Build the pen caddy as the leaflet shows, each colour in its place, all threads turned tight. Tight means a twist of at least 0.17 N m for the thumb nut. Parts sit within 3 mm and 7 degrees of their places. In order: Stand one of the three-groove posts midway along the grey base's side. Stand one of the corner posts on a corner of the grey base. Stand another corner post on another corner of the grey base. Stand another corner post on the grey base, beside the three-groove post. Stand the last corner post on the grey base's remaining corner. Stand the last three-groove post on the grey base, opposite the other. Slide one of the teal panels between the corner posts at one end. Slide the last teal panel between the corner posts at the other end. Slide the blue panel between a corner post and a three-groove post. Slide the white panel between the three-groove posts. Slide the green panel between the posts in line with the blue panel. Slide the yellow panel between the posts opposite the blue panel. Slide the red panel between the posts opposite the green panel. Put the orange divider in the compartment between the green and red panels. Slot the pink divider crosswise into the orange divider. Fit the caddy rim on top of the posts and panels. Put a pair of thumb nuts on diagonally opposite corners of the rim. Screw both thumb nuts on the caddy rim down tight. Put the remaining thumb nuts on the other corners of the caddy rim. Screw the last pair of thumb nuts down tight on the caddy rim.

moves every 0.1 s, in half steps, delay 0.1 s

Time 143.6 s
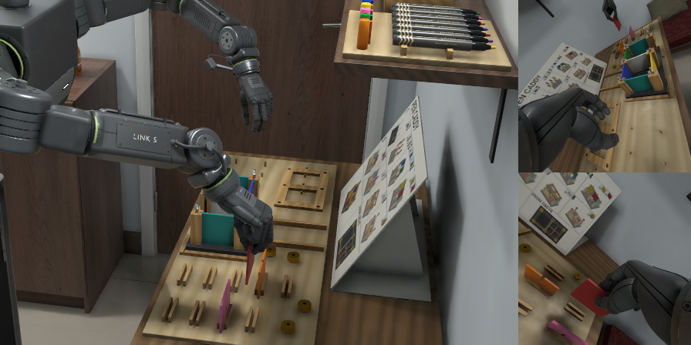C526 R505675540500600500599500485000t512532604i520544605m506545605r492533550l482533545e417608510 L504677673500600500448500585032t513483604i520439605m505438606r491466555l482468550e441615744

R443490645e540482526
R441496650r500501499l500501499
R441498650501498497500
R441500650
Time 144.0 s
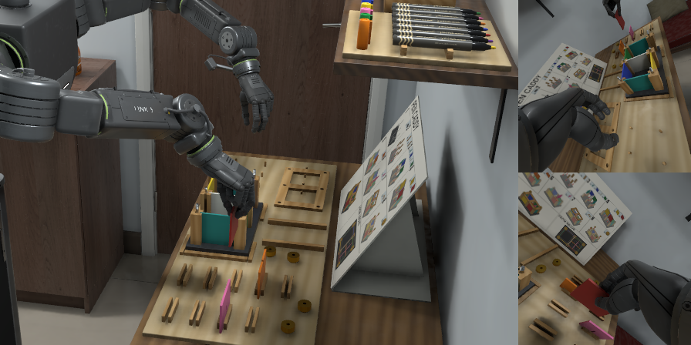C526 R496671562501600499599498485000t512532604i520544605m506544605r492534549l482534544e421605513 L504677673500600500448500585032t513483604i520439605m505438606r491466555l482468550e441615744

R441500650e582490568
R441500650501500497500r500501499e591478589
R442500647e591450613
R447502630e579440620
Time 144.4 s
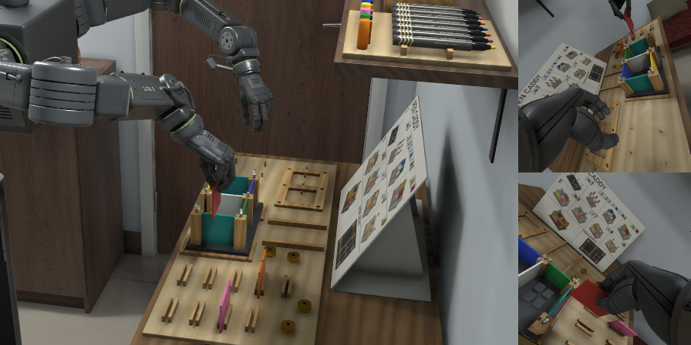C526 R487672587503600499599497485000t512532604i520544605m506544605r492535548l482535543e434603524 L504677673500600500448500585032t513483604i520439605m505438606r491466555l482468550e441615744

R458510600e559444611
R470512564e536462580
R484508532
hold
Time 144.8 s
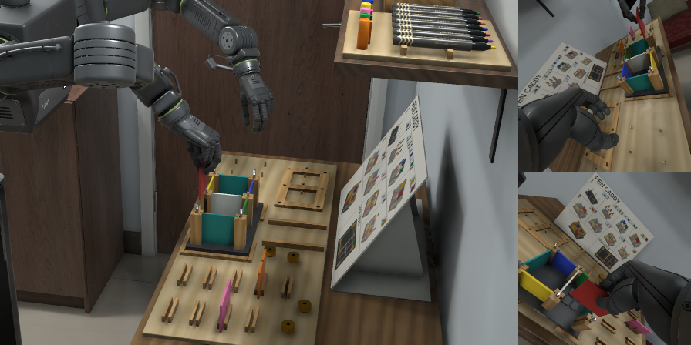C526 R480673605504600499599496485000t512532604i520544605m506544605r492535547l482535543e445595542 L504677674500600500448500585032t513483604i520439605m505438606r491466555l482468550e441615744

hold
hold
hold
R498516496507500497500
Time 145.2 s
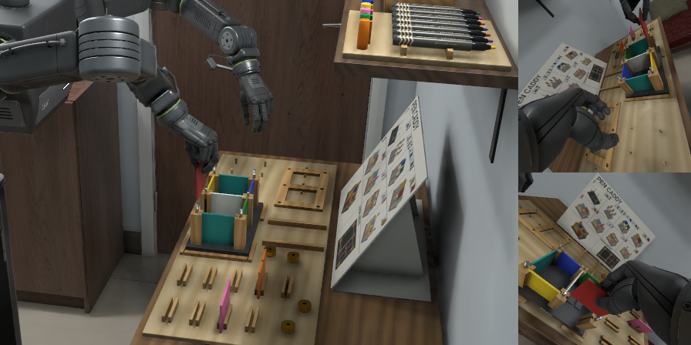C526 R479673607503600500599497485000t512532604i520544605m506544605r492535547l482535543e446594544 L504677674500600500448500585032t513483604i520439605m505438606r491466555l482468550e441615744

R498530495513502494500
R497530493
R497518493507502497500
hold
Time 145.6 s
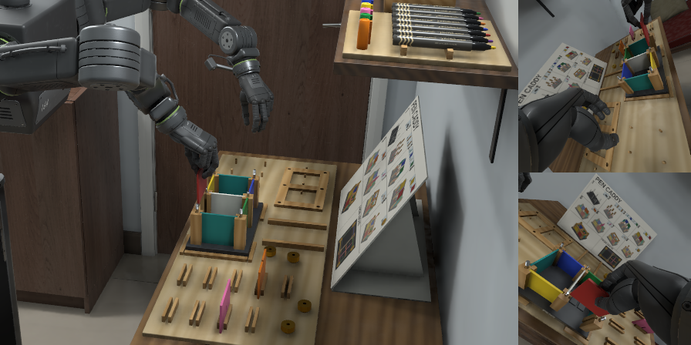C526 R479677607505600504599495484000t512532604i520544605m506544605r492535547l482535543e446597542 L504677674500600500448500585032t513483604i520439605m505438606r491466555l482468550e441615744

hold
hold
hold
R497498499
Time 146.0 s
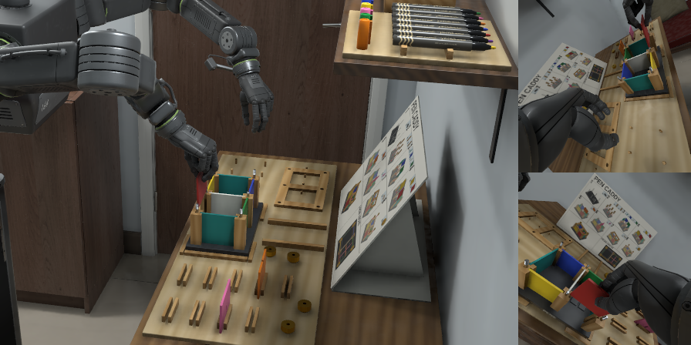C526 R479678606506600506599495484000t512532604i520544605m506544605r492535547l482535543e446598541 L504677674500600500448500585032t513483604i520439605m505438606r491466555l482468550e441615744

R497498497
R498498496
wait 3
Rt501509497m499497499r499501500
R497502499501500502500
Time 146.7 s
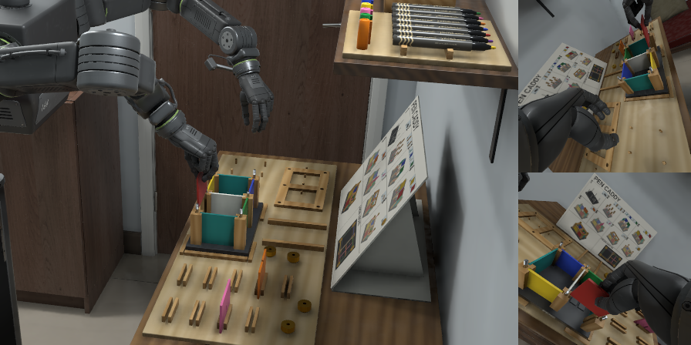C526 R479678606506600506599495484000t512532604i520544605m506544605r492535547l482535543e446598541 L504677674500600500448500585032t513483604i520439605m505438606r491466555l482468550e441615744

R497504499501502502500
R497508499
R497508499
R496508495
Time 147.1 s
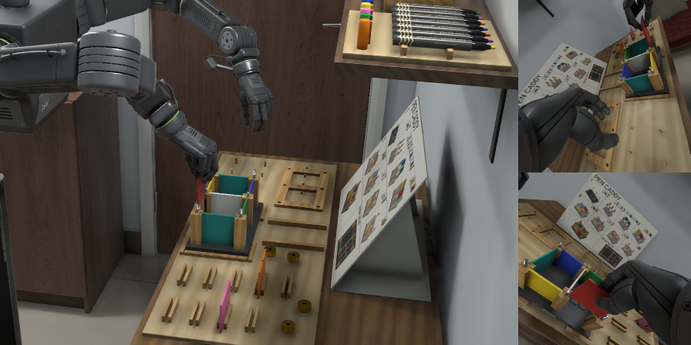C526 R479678606505600506599496483000t512532604i520544605m505545606r491536547l482535543e446599541 L504677674500600500448500585032t513483604i520439605m505438606r491466555l482468550e441615744

R497506493
R497506497494500501500
R497506503490500502500
R499506507488500503500
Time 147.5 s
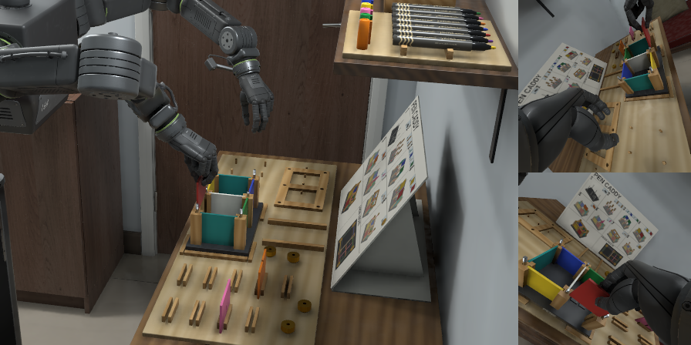C526 R479680606505600505598496483000t512532604i520544605m505545606r491536547l482535543e446600541 L504677674500600500448500585032t513483604i520439605m505438606r491466555l482468550e441615744

R499506507490500502500e513494529
R499506503
R497498499500500500500
R497498497
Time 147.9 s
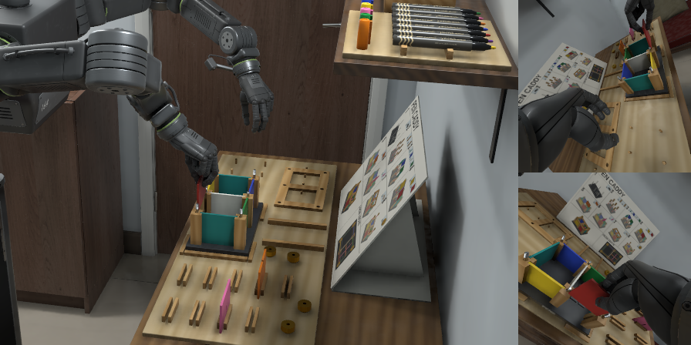C526 R479681607504600499599496483000t512532604i520544605m505545606r491536547l482535543e448599545 L504677674500600500448500585032t513483604i520439605m505438606r491466555l482468550e441615744

hold
hold
hold
hold
R499498498
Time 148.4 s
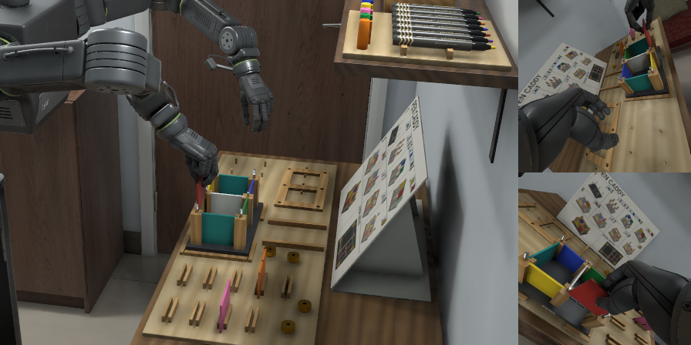C526 R479680606504600500599496483000t512532604i520544605m505545606r491536547l482535543e448599545 L504677674500600500448500585032t513483604i520439605m505438606r491466555l482468550e441615744

R499488498
R499478498
R497478499
Ri500496499m500495498
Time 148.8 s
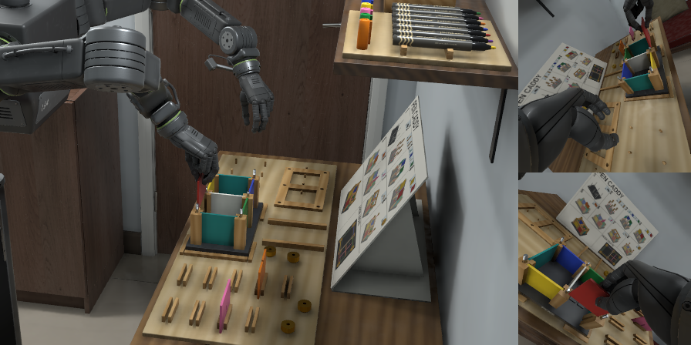C526 R479679606504600500599496483000t512532604i520544605m505545606r491536547l482535543e448598545 L504677674500600500448500585032t513483604i520439605m505438606r491466555l482468550e441615744

hold
hold
hold
R497502497500500496500
